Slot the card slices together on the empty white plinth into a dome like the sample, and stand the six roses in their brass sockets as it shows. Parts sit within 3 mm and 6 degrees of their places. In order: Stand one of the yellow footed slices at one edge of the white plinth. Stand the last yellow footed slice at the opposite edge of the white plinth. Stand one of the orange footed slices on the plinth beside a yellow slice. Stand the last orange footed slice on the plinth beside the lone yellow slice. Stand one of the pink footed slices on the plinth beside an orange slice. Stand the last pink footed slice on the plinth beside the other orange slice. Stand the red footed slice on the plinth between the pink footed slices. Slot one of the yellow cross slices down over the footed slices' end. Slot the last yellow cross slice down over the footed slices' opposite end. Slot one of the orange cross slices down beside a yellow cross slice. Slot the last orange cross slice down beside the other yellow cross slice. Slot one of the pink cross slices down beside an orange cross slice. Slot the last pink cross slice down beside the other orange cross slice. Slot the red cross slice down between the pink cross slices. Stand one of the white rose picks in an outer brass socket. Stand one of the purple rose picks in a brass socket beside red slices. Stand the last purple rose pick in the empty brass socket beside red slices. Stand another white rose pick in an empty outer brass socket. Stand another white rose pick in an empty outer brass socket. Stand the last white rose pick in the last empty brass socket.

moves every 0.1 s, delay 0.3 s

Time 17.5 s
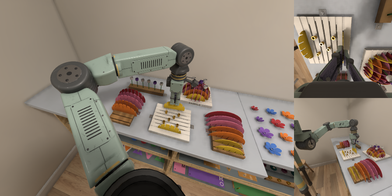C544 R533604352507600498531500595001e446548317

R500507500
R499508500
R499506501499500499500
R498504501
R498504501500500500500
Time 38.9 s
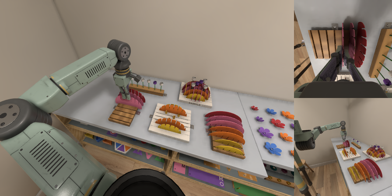C544 R470604364500600500531500595004e418558291

R502468499
R505460497
R515458492
R525462487499500499500
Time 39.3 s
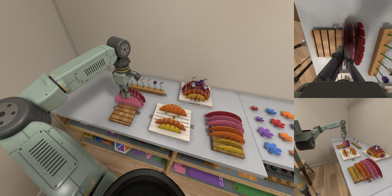C544 R470600363500600500531500595001e419556291

R535473481
R541486476
R545495475499500499500
R545499475499500498500
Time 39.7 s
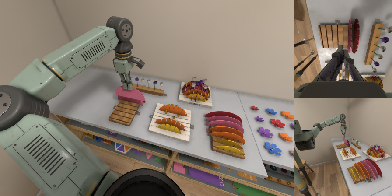C544 R476583360500600500531500595001e422547291

R545500475
R545501475
R545501474499500498500
R545503474
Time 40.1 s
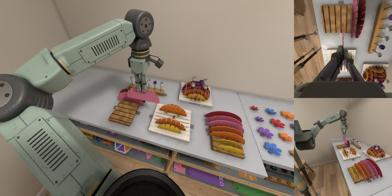C544 R494579350501600500531500595001e426542294

R543509476
R540518478499500498500e517509524
R528529485e508521522
R516538492e503521515
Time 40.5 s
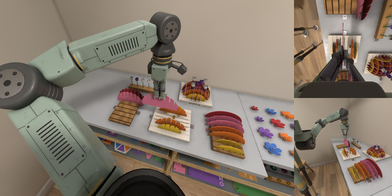C544 R510579340503600499531500595001e432538299

R507535496
R502526499
R500514500
hold
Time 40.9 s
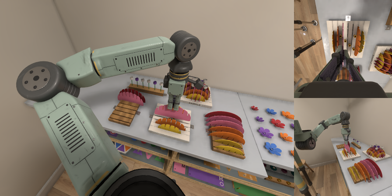C544 R525591332504600498531501595001e437543307

hold
hold
hold
R499503501
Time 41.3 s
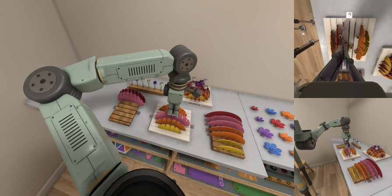C544 R526598331505600498531500595001e436547309

R499506501
R499507501
R499505501
R498504500
R498503500
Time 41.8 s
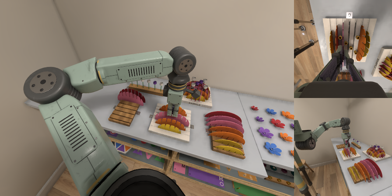C544 R526600332505600498531500595001e436547309

R499504500501500501500
R501505500501500503500
R502505500501500504500
R502506500
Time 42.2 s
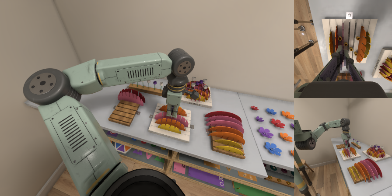C544 R525601332505600498531500595001e436548308

R501506499501500502500
R501505499
hold
hold
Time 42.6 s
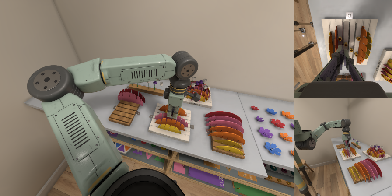C544 R526603332501600500531500595001e438547310

R500500500
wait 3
R500500500500500500510
R500500500500500500503
R500496500
R500486500
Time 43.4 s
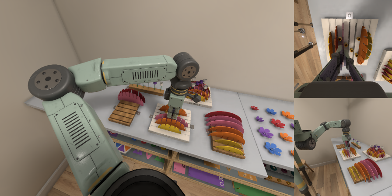C544 R526604331500600500531500595001e438546310

R496478503
R485478511
R473484519499500500506
R462491526
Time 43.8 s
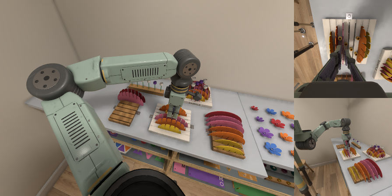C544 R526600331500600500531500595008e438545310

R457496531500500500500
R455499532
R453500533
R454501532
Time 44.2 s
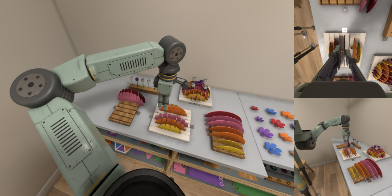C544 R514594340501600499531500595014e433546305

R454501532
R453501532
R456501531
R459501529e498497496
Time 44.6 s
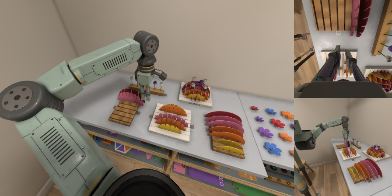C544 R494594354501600499531500595014e426551299

R466503524e500488494
R480507515e501491497
R491508507
R498505503
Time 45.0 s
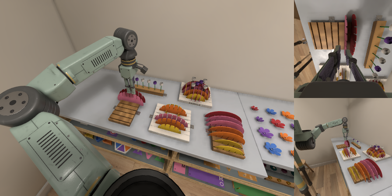C544 R476594367501600499531501595014e423553296

hold
R501500500
hold
R500503500
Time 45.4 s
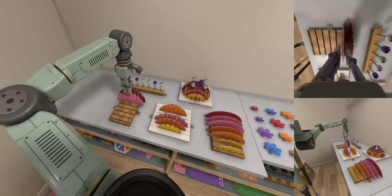C544 R472597370500600500531500595014e423551295

R500510500
R501516500
R501517500
R500513500
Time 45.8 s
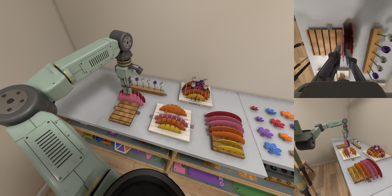C544 R472598370500600500531500595014e423551295

R499506500
R500502500
R500500500500499500486
hold
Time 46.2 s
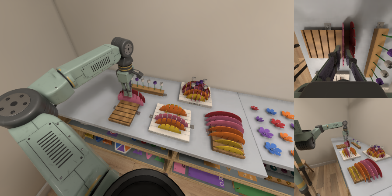C544 R472604370500600500531500595014e422554295

R500500500
hold
hold
hold
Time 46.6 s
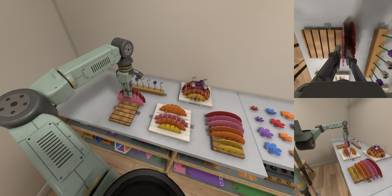C544 R472604370500600500530500595014e422554295

hold
hold
hold
hold
